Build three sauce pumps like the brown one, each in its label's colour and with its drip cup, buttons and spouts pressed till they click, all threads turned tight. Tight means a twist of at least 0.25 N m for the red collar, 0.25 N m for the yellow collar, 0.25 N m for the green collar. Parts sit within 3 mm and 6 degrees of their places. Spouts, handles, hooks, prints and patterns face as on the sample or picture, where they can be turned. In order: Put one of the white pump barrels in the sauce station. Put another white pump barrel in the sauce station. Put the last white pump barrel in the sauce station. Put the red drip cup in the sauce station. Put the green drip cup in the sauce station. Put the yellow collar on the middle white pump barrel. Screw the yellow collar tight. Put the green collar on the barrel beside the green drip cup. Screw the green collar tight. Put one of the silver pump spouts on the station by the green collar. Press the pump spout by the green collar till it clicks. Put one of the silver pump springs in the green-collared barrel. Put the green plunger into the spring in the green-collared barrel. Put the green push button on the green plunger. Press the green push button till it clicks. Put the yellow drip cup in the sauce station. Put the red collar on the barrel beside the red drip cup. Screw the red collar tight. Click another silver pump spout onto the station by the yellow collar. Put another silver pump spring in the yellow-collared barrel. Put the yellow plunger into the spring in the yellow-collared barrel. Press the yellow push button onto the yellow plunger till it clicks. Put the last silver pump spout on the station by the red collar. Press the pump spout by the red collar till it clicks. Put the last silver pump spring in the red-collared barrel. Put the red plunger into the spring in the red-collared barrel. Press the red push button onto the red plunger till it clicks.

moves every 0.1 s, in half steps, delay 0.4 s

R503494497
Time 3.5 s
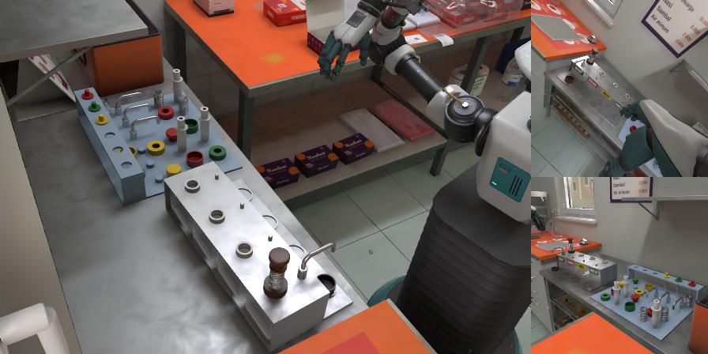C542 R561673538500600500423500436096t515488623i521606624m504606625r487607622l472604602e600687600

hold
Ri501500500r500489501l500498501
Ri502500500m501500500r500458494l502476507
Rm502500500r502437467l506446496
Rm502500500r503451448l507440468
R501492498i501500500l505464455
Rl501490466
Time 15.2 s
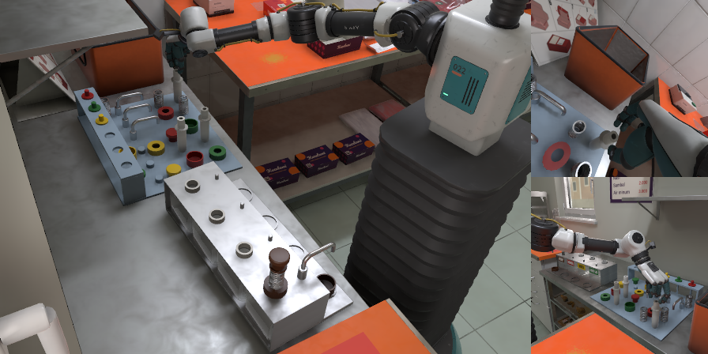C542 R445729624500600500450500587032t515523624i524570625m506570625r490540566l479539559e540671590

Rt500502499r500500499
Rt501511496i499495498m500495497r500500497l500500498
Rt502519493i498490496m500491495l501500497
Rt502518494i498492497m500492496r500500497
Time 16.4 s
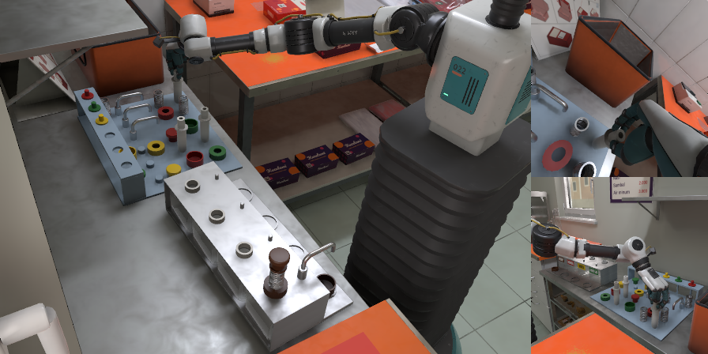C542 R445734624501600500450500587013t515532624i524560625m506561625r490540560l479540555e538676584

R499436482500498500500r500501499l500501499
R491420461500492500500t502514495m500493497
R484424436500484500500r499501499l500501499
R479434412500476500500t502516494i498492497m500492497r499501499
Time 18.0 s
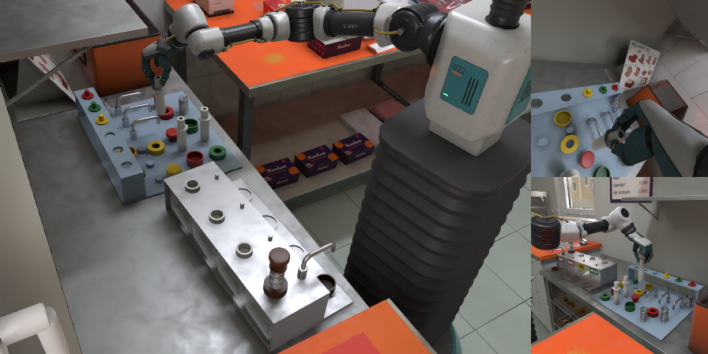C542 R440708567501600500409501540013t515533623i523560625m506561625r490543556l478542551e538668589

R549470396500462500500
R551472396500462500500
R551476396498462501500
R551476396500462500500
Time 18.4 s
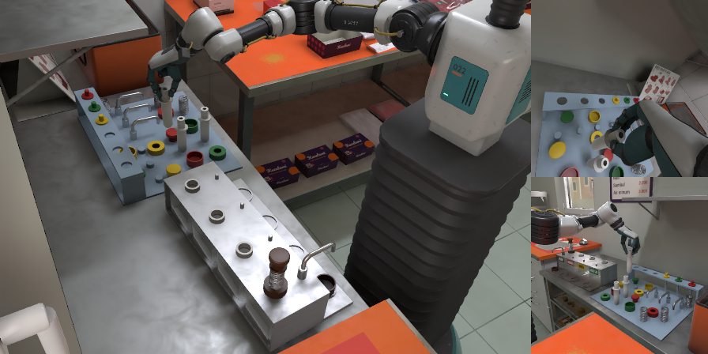C542 R449703546501600500401501515013t515533623i523560625m506561625r490543556l478542551e538663592

R549478394500462500500
R548482393499460498500
R547486395499460498500
R545490396500462500500
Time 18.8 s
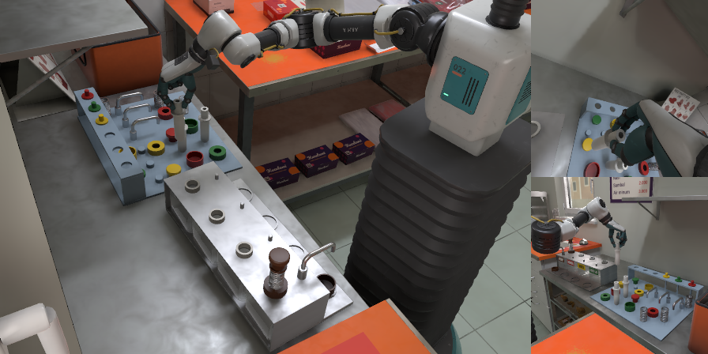C542 R460698525500600501401500488013t515533623i523560625m506561625r490543556l478542551e538677583

R547492395500462500500
R549496394500460500500
R549496396500460500500
R551498396500460500500
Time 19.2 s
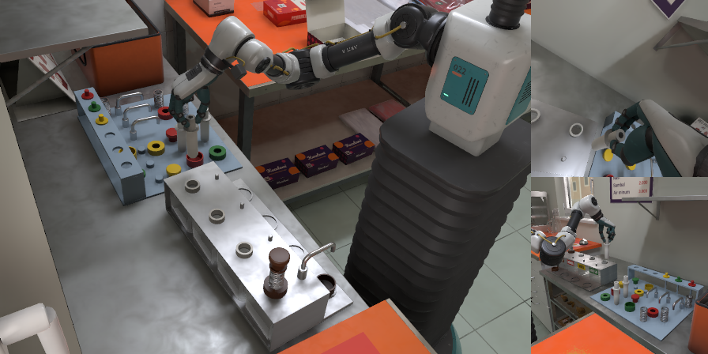C542 R469696504500600500408500461013t515533623i523560625m506561625r490543556l478542551e537695559

R554500397500462500500
R554502397500462500500t501519493i499491497
R554504397500462500500
R556504397498462501500t501515495i499493498m499491496
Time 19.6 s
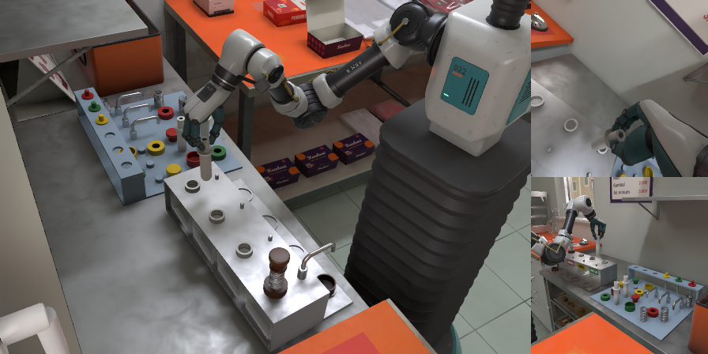C542 R479696483500600501422501437013t515533623i523560625m506561625r490543556l478542551e541704532

R554508399500462500500t501512497i499495499m499493497
R555512401500462500500t501512496
R550518413500466500500i499494498m500493497
R538520435498476501500
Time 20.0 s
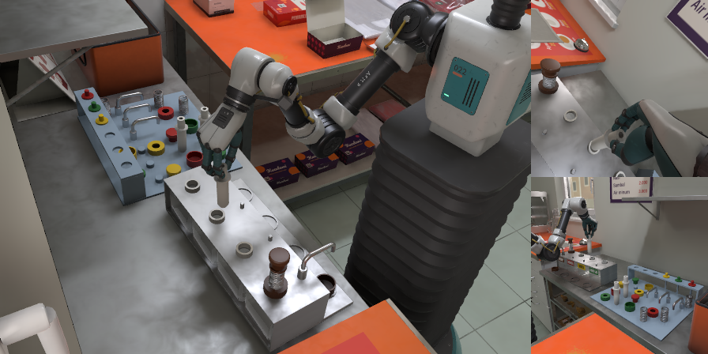C542 R490697462500600500442500418013t515533623i524560625m506561625r490543556l478542551e550706509

R523516462498484501500
R510508485
hold
hold
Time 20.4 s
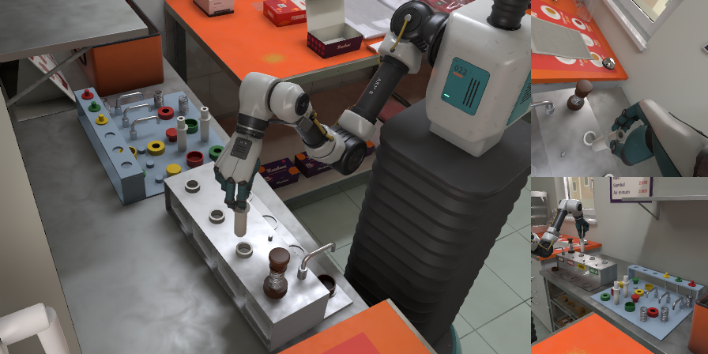C542 R500701444500600501462501407013t515532623i524560625m506561625r490543556l478542551e559704495

hold
hold
hold
R504494501
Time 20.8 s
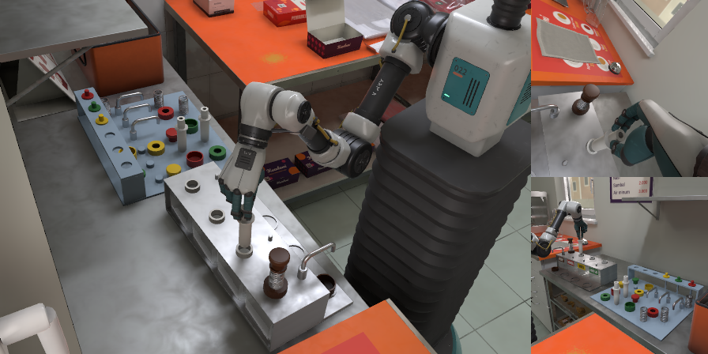C542 R501702442500600500465500406013t515532623i524559625m506561625r490543556l478542551e560704494

R506492500
hold
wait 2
R502500501
R502506501499500502500
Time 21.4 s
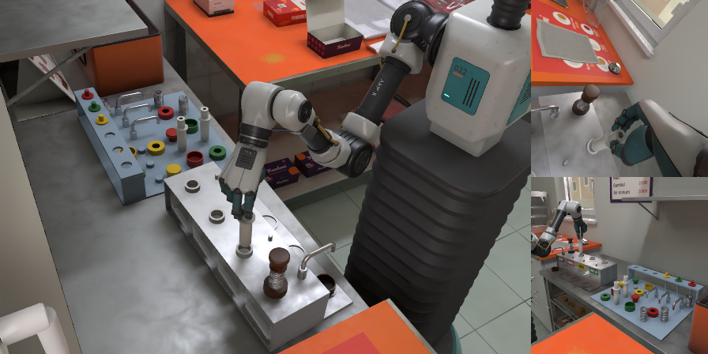C542 R501702443500600500465500406013t515532623i524559625m506561625r490543556l478542551e561704494

R502514501
R502516501499500502500
R504518501
R504514499
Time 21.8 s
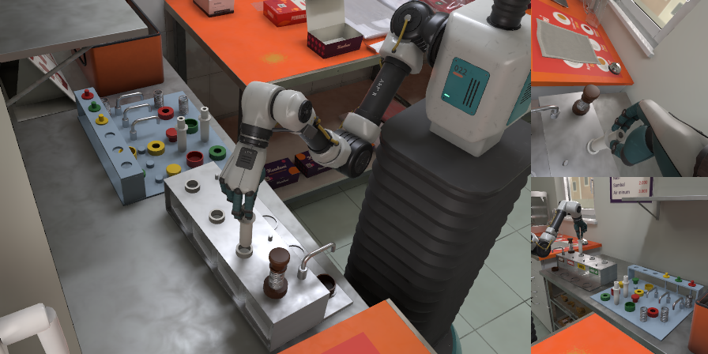C542 R501703443500600500465500406013t515532623i524559625m506561625r490543556l478542551e561705494

R504506499
R502500499
hold
hold
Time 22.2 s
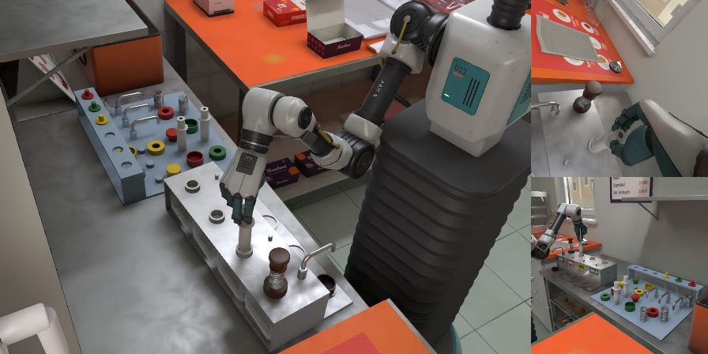C542 R501707443499600499465499406013t515532623i524559625m506561625r490543556l478542551e563707496

Rt502513496
R504506499
R504524499
R504544501
R502554501
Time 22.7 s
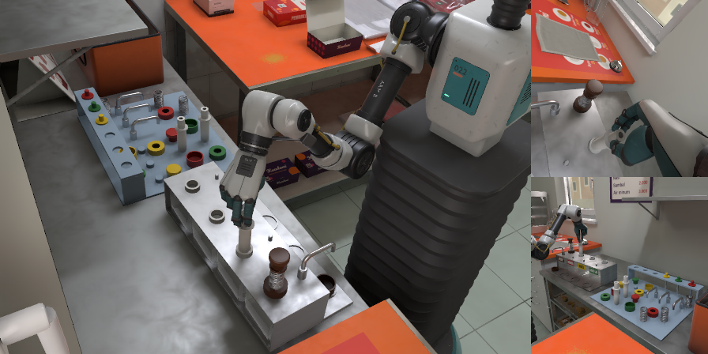C542 R501707443499600499465499406013t515532623i524559625m506561625r490543556l478542551e563707496

R502558499
R502554499
R504544499
R504530499
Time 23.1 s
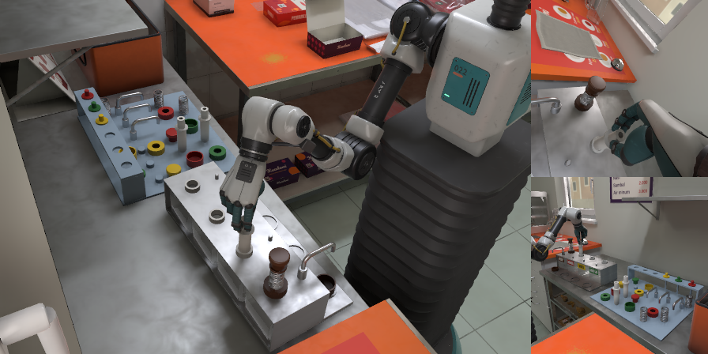C542 R501714443499600499465499406013t515532624i524560625m506561625r490543556l478542551e566710499

R502516499t501507498i499497499m500496498
R502506501t499500500i500499500m500499500
Rt500498500i500502500m500502500
Rt500496500i500504500m500504500
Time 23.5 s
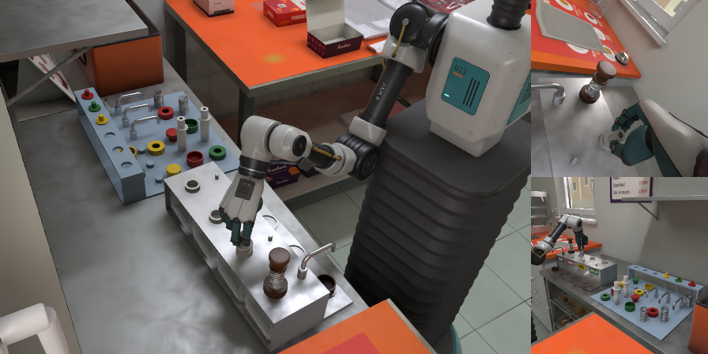C542 R501725443499600499465499406013t515532624i524560625m506561625r490543556l478542551e569713502

R502500499t500492500i500511500m500509500r500499502l500499501
Rm500508500r500500504l501498505
Rt500496500i500506500r500499504l500499503
R504492499l501498503
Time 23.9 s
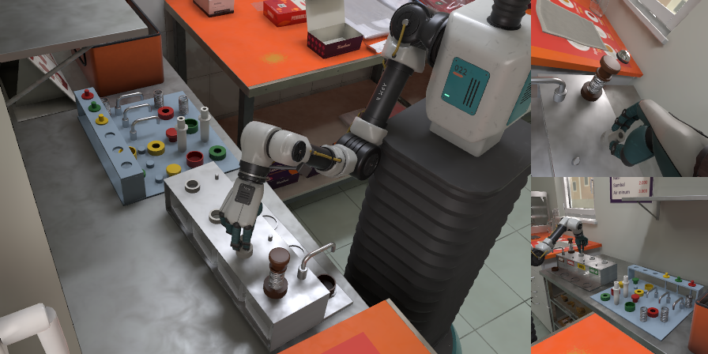C542 R501726443499600499465499406017t515530624i524561625m506563625r490543556l478542551e569713502

R504472499r500497504l501498503
R502452501t500499500i500501500m500501500r500498504
R496448514500498500500t500499501r500498503
R487456529500494500500r500500502l500500502
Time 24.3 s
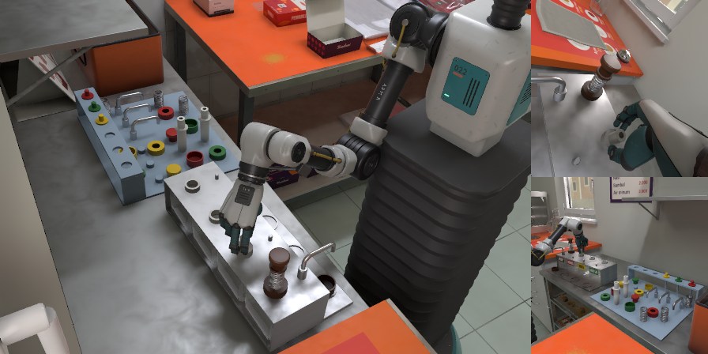C542 R501727443499600499465499406033t515523624i524571625m506571625r490542560l478540555e569713502

R471466558500488500500r500500502
R456470585500484500500
R446476603500480500500l500501501
R447480605499478498500
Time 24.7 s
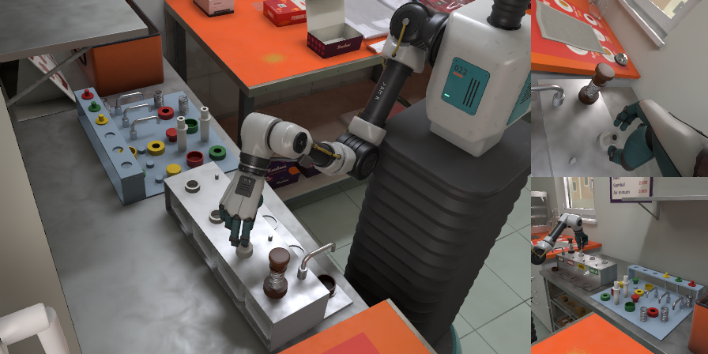C542 R500719444499600499466499406035t515522624i524572625m506572625r490539564l479538558e564711503

R449486604499476498500
R449490604500478500500
R449498604500482500500
R448502602499486498500
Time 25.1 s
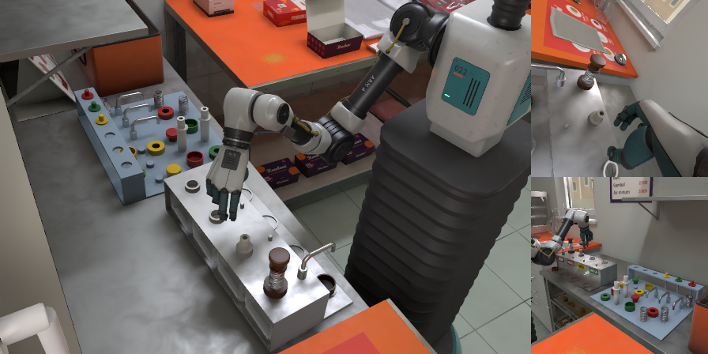C542 R491714462499600499478499402035t515522625i524572625m506572625r490540566l479539559e547708526

R446504603499492498500
R446504603500494500500
R449506606502496499500
R454506609502496499500
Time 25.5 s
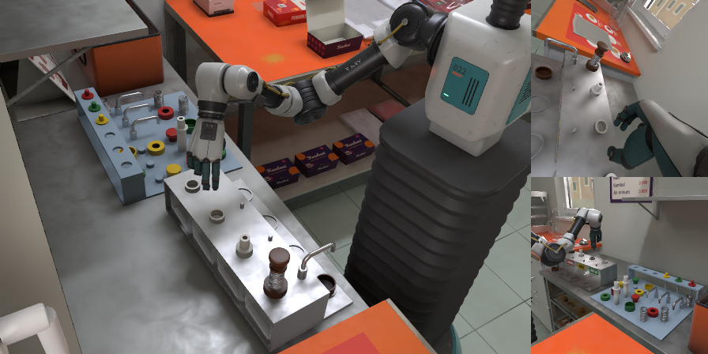C542 R479713483499600499492499400035t515522625i524572625m506572625r490540566l479539560e536698551

R461508611500496500500
R468510613500494500500
R474512613
R479514614502496499500
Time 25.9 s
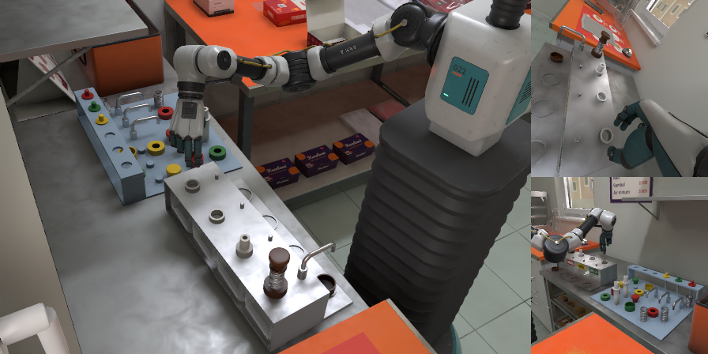C542 R467715504500600500496500400035t515522625i524572625m506572625r490540566l479539560e533686566

R483518615
R485520615500496500500
R489524613
R491528607
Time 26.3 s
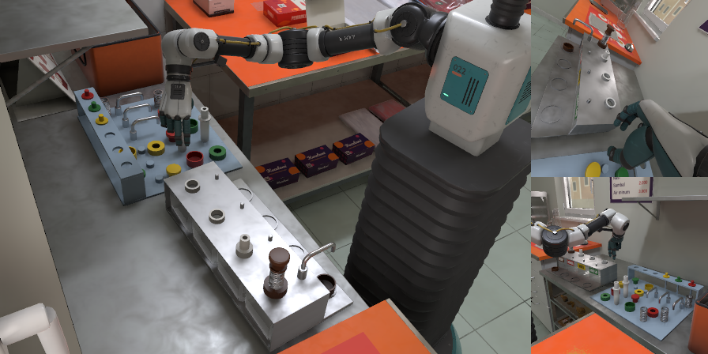C542 R460718527501600499499499400035t515522625i524572625m506572625r490540566l479539560e532677576

R495530585502502501500
R499528554502504501500
R503518526
hold
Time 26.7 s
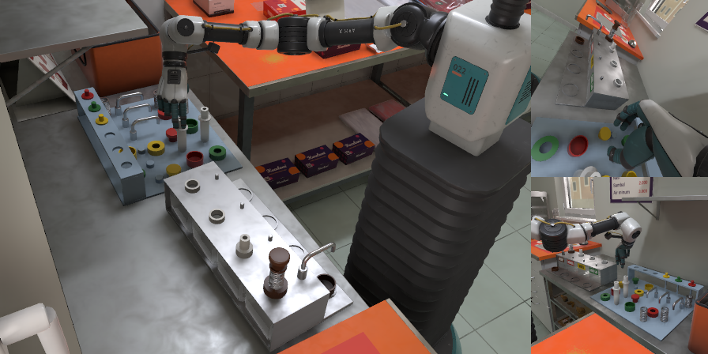C542 R456723551501600499501499400035t515522625i524572625m506572625r490540566l479539560e531672578

R506496498
hold
hold
hold
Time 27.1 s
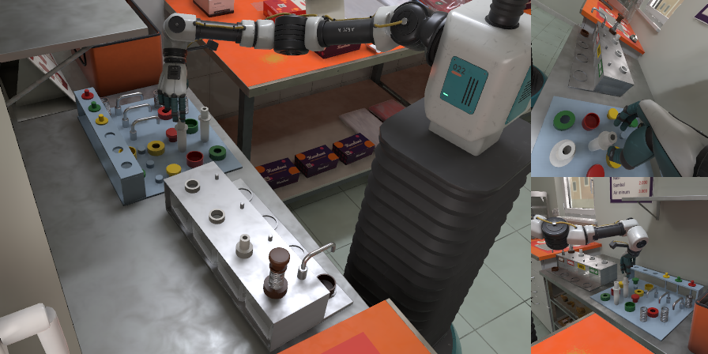C542 R454728561500600499500499400035t515522625i524572625m506572625r490540566l479539560e530672576

hold
R507496496
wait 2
R506494498
hold
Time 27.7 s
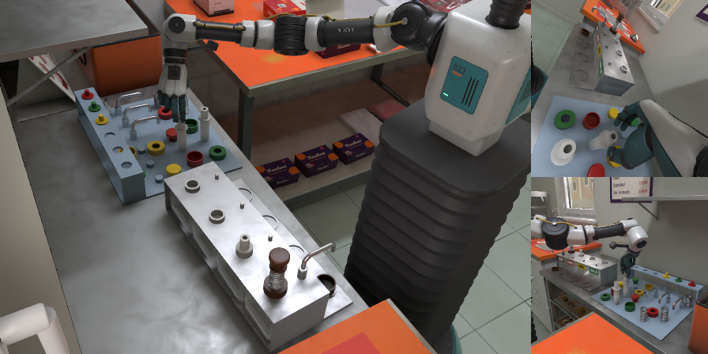C542 R454728561500600500500500400035t515522625i524572625m506572625r490540566l479539560e530672576

hold
R506510498
R506524498t500507500i500494500m500495500
R506530498t500513500i500488500m500489500
R505522496t500513500i500488500m500489500
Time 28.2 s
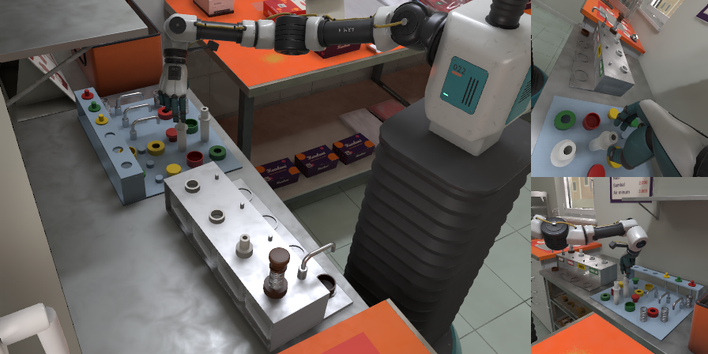C542 R455728561500600500500500400035t515522625i524572625m506572625r490540566l479539560e530672576

R506512498t500502499i499499500m500498500
Rt501507498i499497499m500498499r500501499l500500499
Rt502516494i498493497m500495497r500500497l501500497
Rt502522492i498488496m500490496
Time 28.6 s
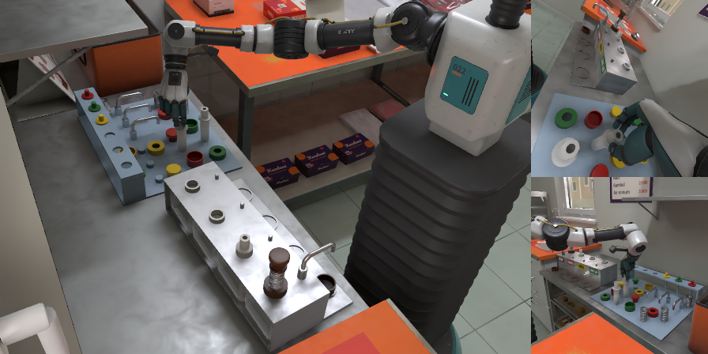C542 R455734561500600500500500400015t515532625i524562626m506563625r490540566l479539560e529674573

Rr500500497l501500497
Rm500490496r500500497
R506494498r500500497l500500498
Rr500500497l500500498
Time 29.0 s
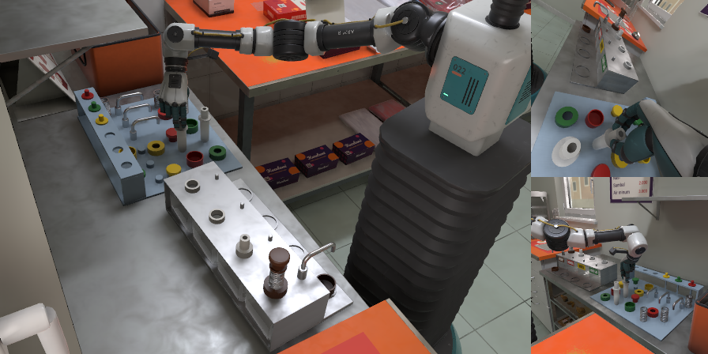C542 R455735561500600500500500400012t515535624i524562625m506563625r490540563l479539557e529674573

hold
Rr500501498l500501498
hold
R507486496
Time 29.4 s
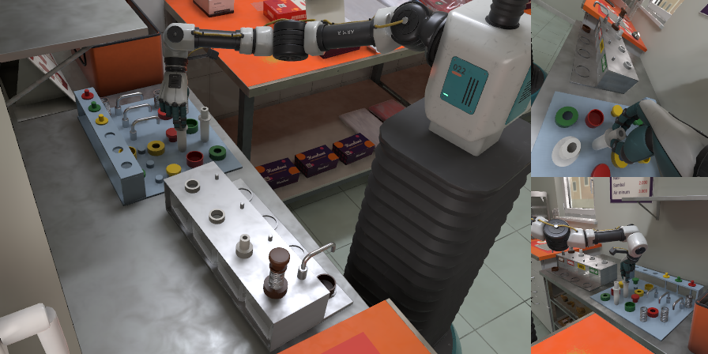C542 R455735561500600500500500400012t515535624i524562625m506562625r490540560l479539555e529674573

R506470492r499501498l500501498
R508452477500498500500
R510438454
R513432430r500502499
R515434413
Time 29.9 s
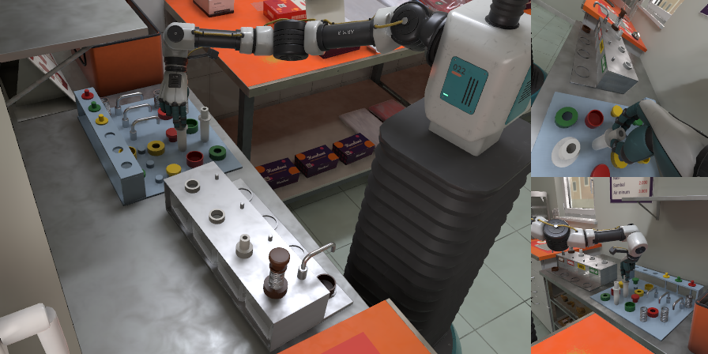C542 R455733561500600500500500400012t515535624i524562625m506562625r490541557l479541552e530674574

R516436404
R514440404498502501500
R516442402498504501500
R519444401498506501500
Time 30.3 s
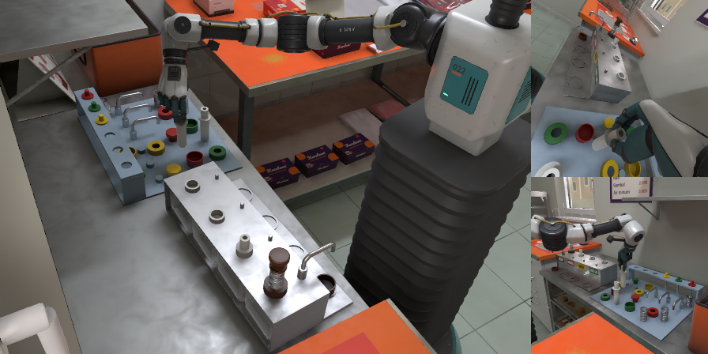C542 R457721548500600500501500400012t515535624i524562625m506562625r490543556l478541551e532672580

R526448401500508500500
R530452400500512500500
R535460398500512500500
R539468397500512500500
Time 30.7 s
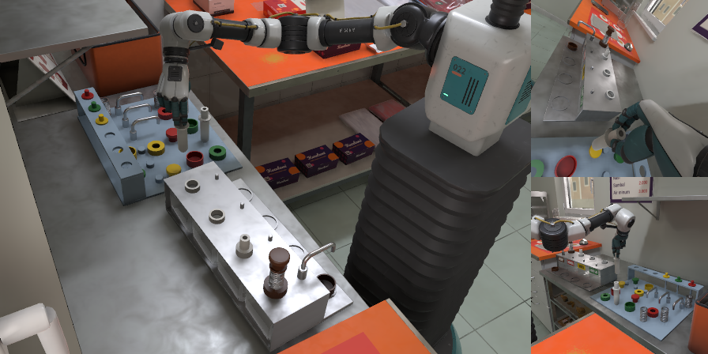C542 R460709528500600500498500400012t515535624i524562625m506562625r490543556l478541551e532674577

R541476397500510500500
R543482396498508501500
R545486396498506501500
R548490397500506500500
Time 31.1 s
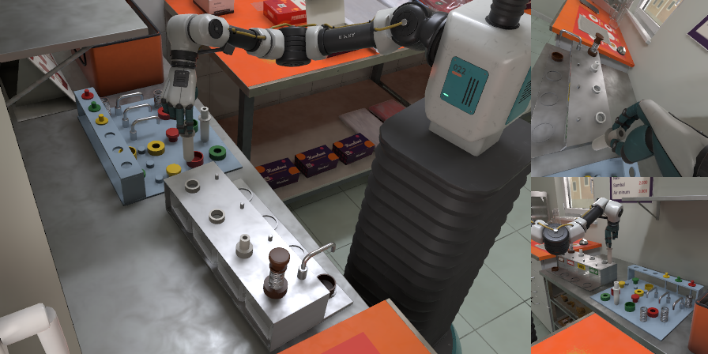C542 R466702508500600500490500400012t515535624i524562625m506562625r490543556l478541551e531681569

R550494398500504500500t501518493l500501500
R551500400500504500500
R545506416
R536514436500502500500
